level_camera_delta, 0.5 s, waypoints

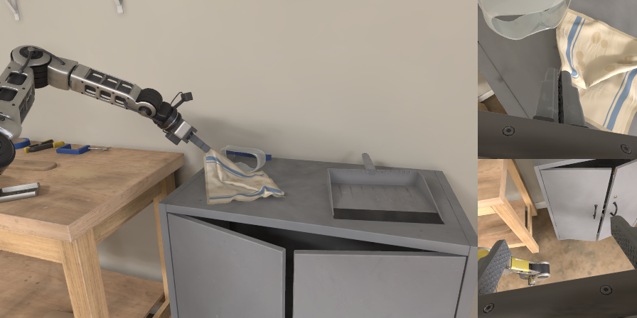R -317 71 267, 27 56 78, 95 -5 -30, 110. L -111 295 989, 64 71 30, 43 0 -90, 2. Camera 1306, -1 32 95, 100 3 0

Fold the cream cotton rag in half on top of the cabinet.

R500501500 L515512401500511500502
